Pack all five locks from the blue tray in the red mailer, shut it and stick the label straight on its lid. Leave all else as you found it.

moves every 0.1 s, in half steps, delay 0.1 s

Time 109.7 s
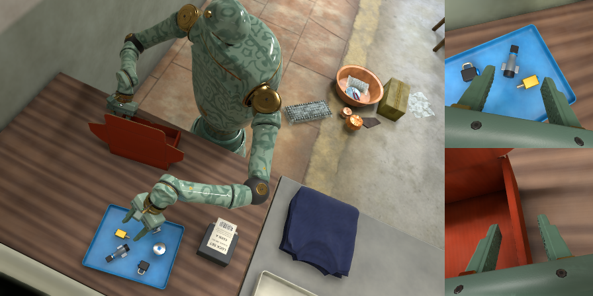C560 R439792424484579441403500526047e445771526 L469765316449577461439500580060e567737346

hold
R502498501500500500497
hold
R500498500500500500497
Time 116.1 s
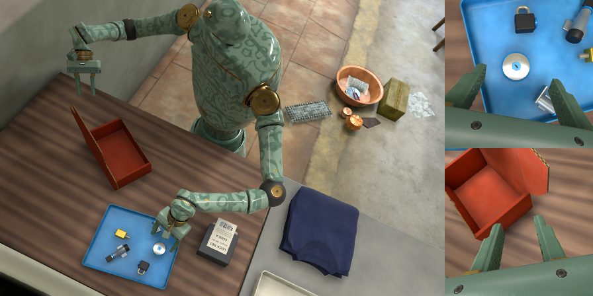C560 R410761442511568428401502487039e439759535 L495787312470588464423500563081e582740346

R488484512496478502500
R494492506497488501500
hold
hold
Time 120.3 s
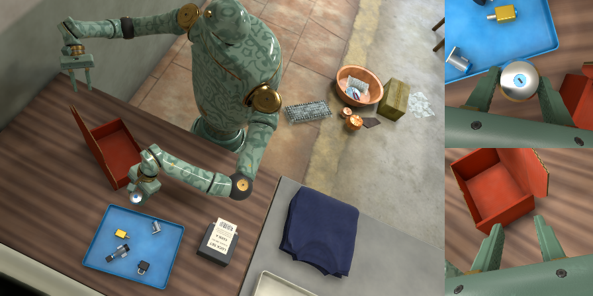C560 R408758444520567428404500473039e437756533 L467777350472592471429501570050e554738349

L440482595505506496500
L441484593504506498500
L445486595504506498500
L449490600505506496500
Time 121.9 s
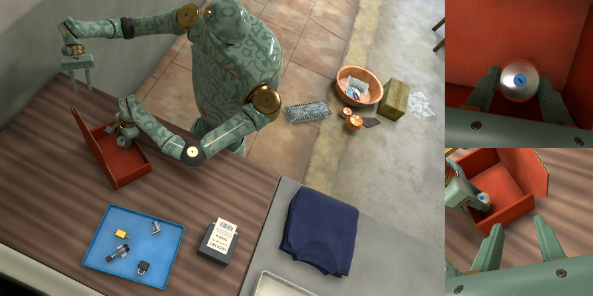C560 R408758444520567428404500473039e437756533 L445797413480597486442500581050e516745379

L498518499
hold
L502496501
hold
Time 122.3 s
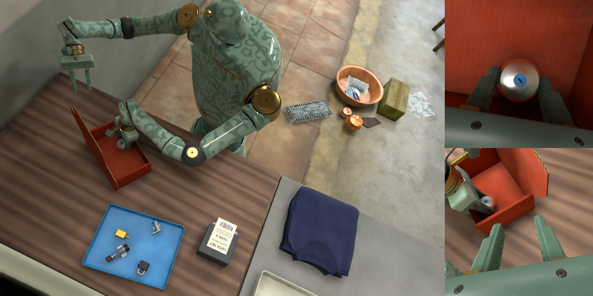C560 R408758444520567428404500473039e437756533 L445801412480597486442500581050e516748380

L501498498500500500512
hold
L502498501
hold
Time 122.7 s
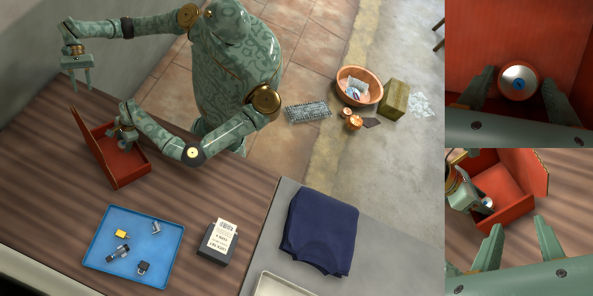C560 R408758444520567428404500473039e437756533 L445801412480597486442500581062e516748380

L502496501
L503484502
L505466503
L509442505
L511422502
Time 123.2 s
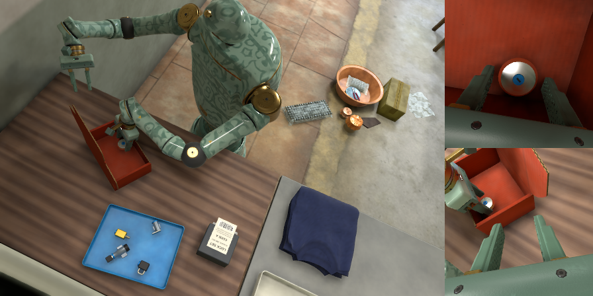C560 R408758444520567428404500473039e437756533 L445797413480597486442500582062e516746379

L516418481496500502500
L522426455494500506500
L526452425493500508500e542484444
L529480403491500511500
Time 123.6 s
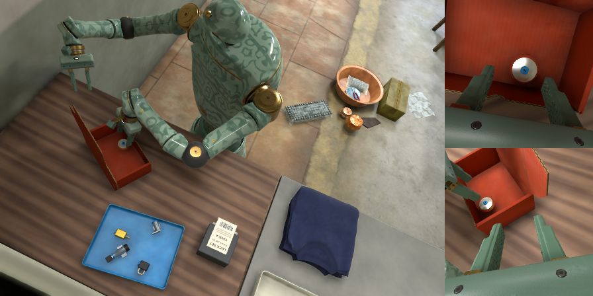C560 R408758444520566428404500473039e437756533 L449781409477596484442500582062e518736373

L531496391490500513500
L531496391490502513500
L530496393491502511500
L529496392490500513500
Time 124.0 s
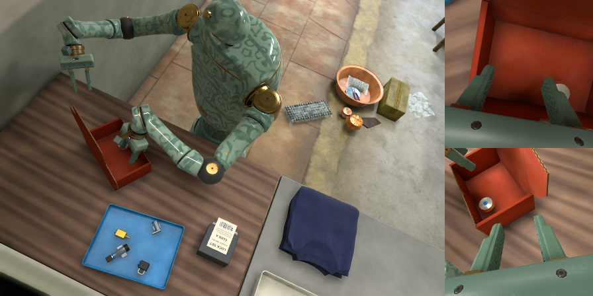C560 R408758444520567428404500473039e436756533 L455778387469593478443500582062e532738360

L527498391490500513500
L524496391491500511500
L521496389491498511500
L517496387491498511500
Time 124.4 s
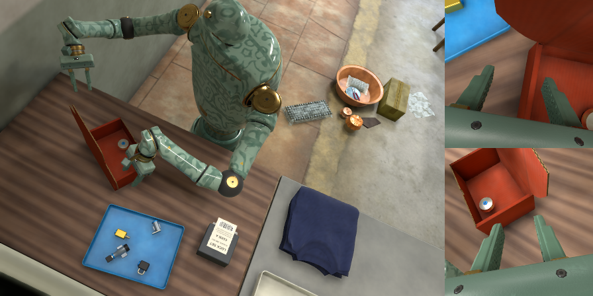C560 R408758444520567428404500473039e437756533 L460778364461588473443500582062e548740351

L514496388492498509500
L513498390492498509500
L509498389492496509500
L508498391492496509500
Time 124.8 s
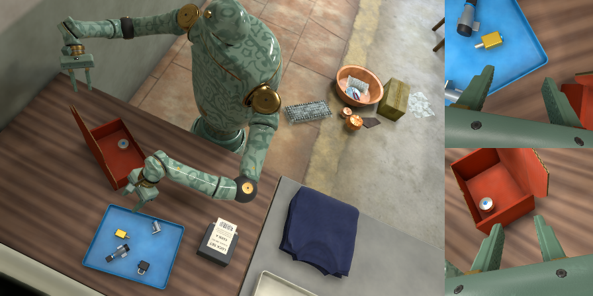C560 R408758444520567428404500473039e437756533 L463777340455583468442500581062e559741348

L506500390494496510500
L503508395494498510500
L497528415494498506500
L490546441495498504500
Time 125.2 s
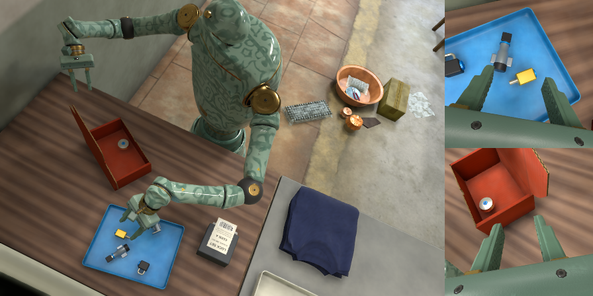C560 R408758444520567428404500473039e437756533 L464777316450578463440500580062e563742347

L487546467
L489536487
L494520499
hold
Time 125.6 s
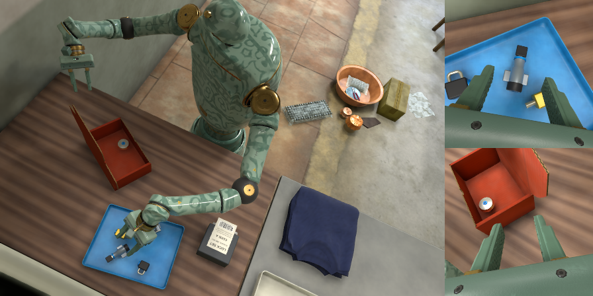C560 R408758444520567428404500473039e436756533 L462786307449577461440500580062e560746349

hold
hold
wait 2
L501496503
hold
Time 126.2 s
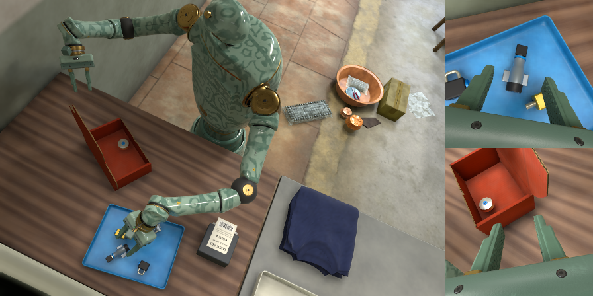C560 R408758444520567428404500473039e436756533 L462787307449577461439500580062e560746349

hold
hold
L495508497
L490520494
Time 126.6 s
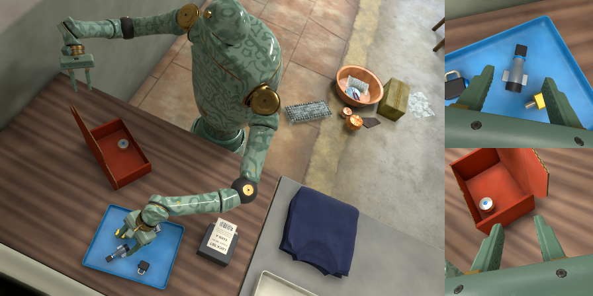C560 R408758444520567428404500473039e436756533 L462787307449576461439500580062e560746349

L483534490500502500500
L481540484
L480542486500502500500
L484540488500502500500
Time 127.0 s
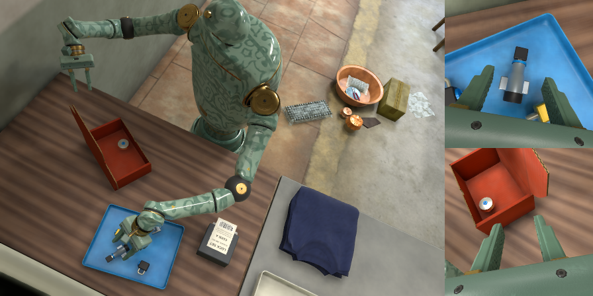C560 R408758444520567428404500473039e436756533 L459793305449577461440500580062e555748352

L487532490
L492522493
L497512498
hold
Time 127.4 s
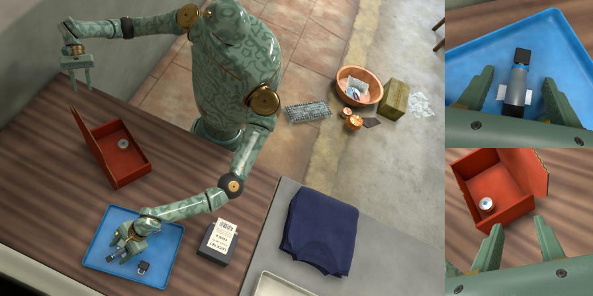C560 R408758444520567428404500473039e436756533 L455801303448577462441500581062e549751354

hold
L502498501500500500460
L502498501500500500460
L500498500500500500460
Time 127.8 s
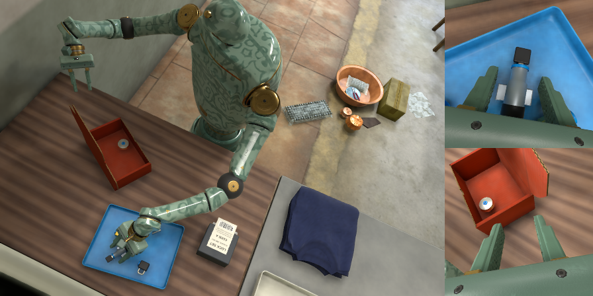C560 R408758444520567428404500473039e436756533 L455801303448577462441500581044e549751355

L500498500500500500490
L500498500500500500490
L502498501500500500490
hold
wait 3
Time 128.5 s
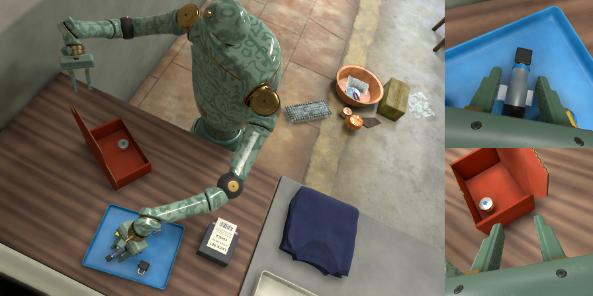C560 R408758444520567428404500473039e436756533 L455801303448577462441500581044e549751355

L500498500500500500510
L500498500500500500509
hold
hold
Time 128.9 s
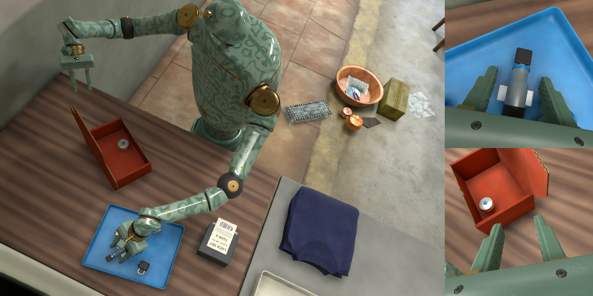C560 R408758444520567428404500473039e436756533 L455801303448577462441500581053e549751355

L502496501
L502492501
L500492500499500502460
L500494500499500502460
L502498501500500500477
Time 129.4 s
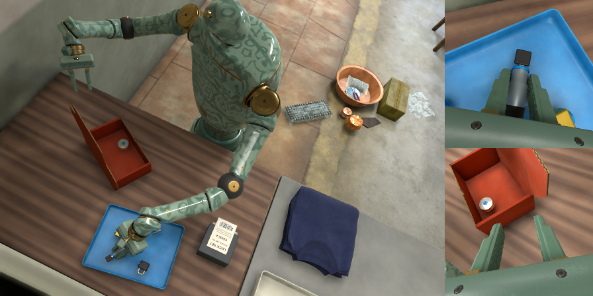C560 R408758444520567428404500473039e436756533 L455800303448577462441500581023e549751354

hold
hold
L500498500
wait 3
L502482501
L504462505
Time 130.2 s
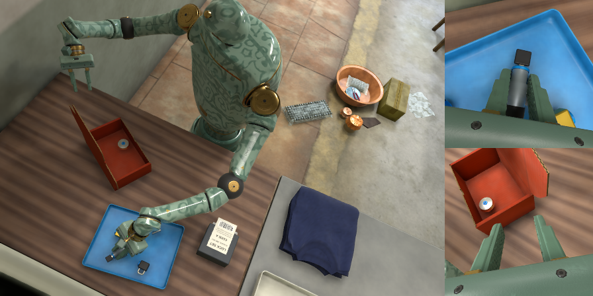C560 R408758444520567428404500473039e436756533 L455800303448577462441500581022e549751354

L507438511
L511426525e530470480
L515428553
L520440581
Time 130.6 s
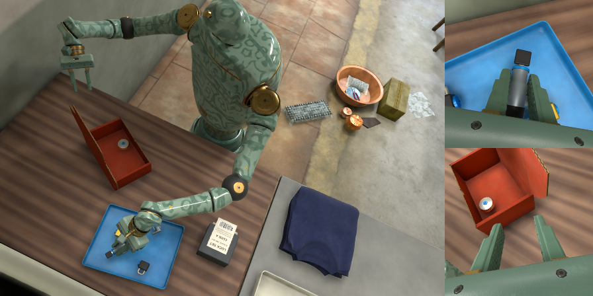C560 R408758444520567428404500473039e437756533 L457789305448576462441500581022e553747351

L521460598
L522476605503502499500
L522484610
L521486612501502498500
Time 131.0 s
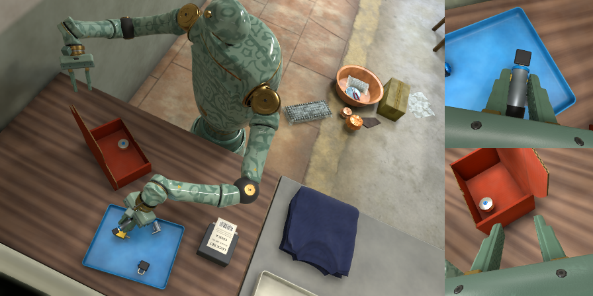C560 R408758444520567428404500473039e437756533 L461780325448577462441500581022e562745349

L515486613
L509488612
L500490611503502499500e468502507
L492492613e453502512
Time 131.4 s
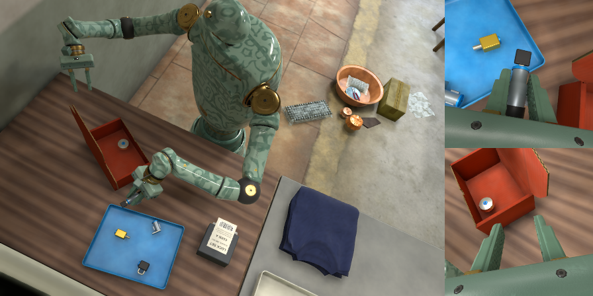C560 R408758444520567428404500473039e437756533 L464777348448577462442500581022e562746349

L483494613e438504519
L476496613501500498500
L469498609
L461500607
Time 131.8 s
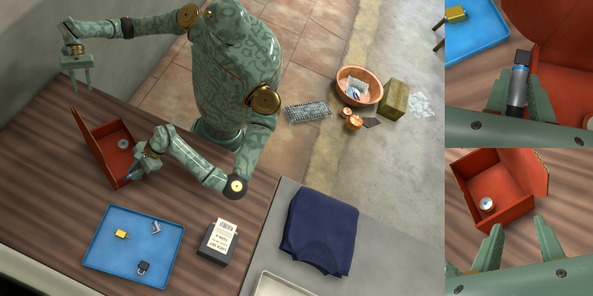C560 R408758444520567428404500473039e437756533 L461776371449578464442500582022e549747353

L458504603501500498500
L458510596
L459528571
L460548541502500501500
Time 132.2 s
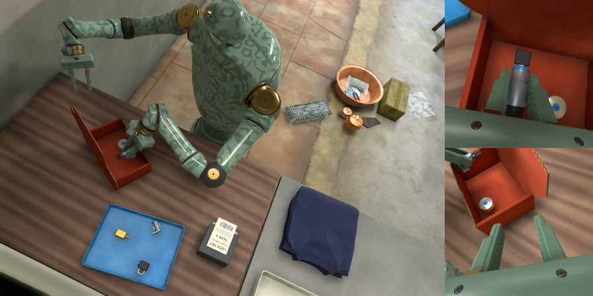C560 R408758444520567428404500473039e437756533 L452778393450579464442501581022e531748364

L465558512
L474562494
L478562482
L479560481
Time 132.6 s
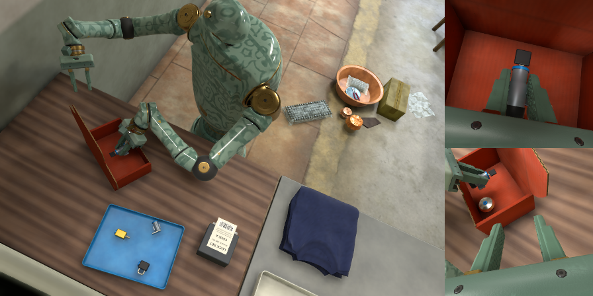C560 R408758444520567428404500473039e437756533 L444789397450579464442500581022e527754371

L484548484
L488534488
L495516493e500498500
hold
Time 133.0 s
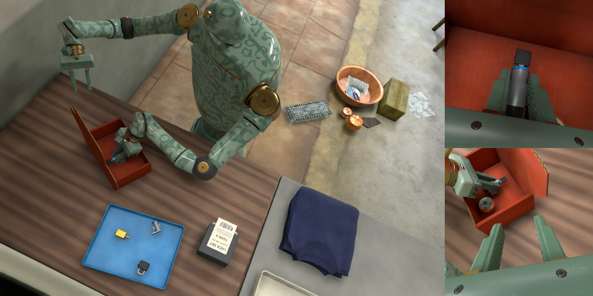C560 R408758444520567428404500473039e437756533 L440800394450579464442500581022e527758373

hold
hold
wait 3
L503498499
hold
